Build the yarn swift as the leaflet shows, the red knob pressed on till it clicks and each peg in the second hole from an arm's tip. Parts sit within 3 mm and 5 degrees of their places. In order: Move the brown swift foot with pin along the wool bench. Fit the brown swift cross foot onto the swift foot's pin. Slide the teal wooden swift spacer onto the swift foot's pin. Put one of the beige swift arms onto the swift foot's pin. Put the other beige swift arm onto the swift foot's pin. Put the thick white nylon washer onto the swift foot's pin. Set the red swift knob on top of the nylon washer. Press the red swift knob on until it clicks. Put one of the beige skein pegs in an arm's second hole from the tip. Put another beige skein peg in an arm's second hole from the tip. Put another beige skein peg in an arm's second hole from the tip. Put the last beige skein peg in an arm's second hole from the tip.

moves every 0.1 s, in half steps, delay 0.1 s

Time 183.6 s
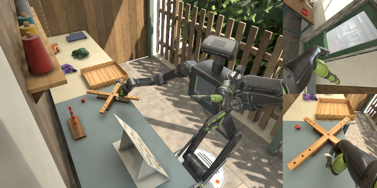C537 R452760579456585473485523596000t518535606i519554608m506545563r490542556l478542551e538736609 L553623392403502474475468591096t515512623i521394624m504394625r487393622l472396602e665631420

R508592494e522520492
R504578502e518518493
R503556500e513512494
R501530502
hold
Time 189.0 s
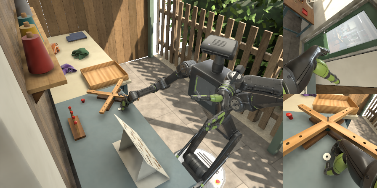C537 R453783579455587482484512598026t516518606i516575608m506544574r490540566l479539559e543742605 L553623392403502474475468591096t515512623i521394624m504394625r487393622l472396602e665631420

R510466499517498501500
R518464503513498502500
R521472506507500502500
hold
hold
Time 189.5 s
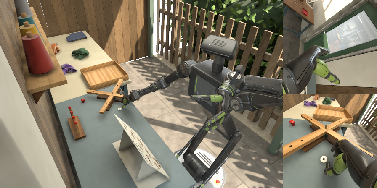C537 R456775581453588492484500599026t516518606i516575608m506544574r490540566l479539559e542740607 L553623392403502474475468591096t515512623i521394624m504394625r487393622l472396602e665631420

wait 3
R503500500
hold
hold
R490514498
R479526494
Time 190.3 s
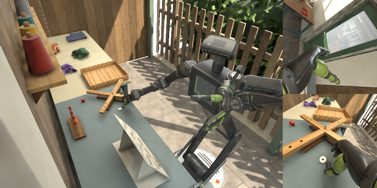C537 R456774581453588492484500599026t516518606i516575608m506544574r490540566l479539559e543740607 L553623392403502474475468591096t515512623i521394624m504394625r487393622l472396602e665631420

R475534492
R478536492500500500500e485502479
R485534494
R490528498
R496516498500500500500
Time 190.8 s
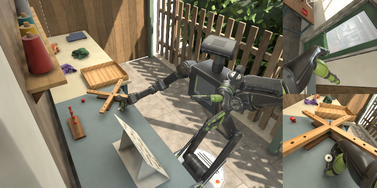C537 R450783579454588492484500599026t516518606i516575608m506544574r490540566l479539559e540742601 L553623392403502474475468591096t515512623i521394624m504394625r487393622l472396602e665631420

hold
hold
R503502500
R503504500
R501508502
R501508502
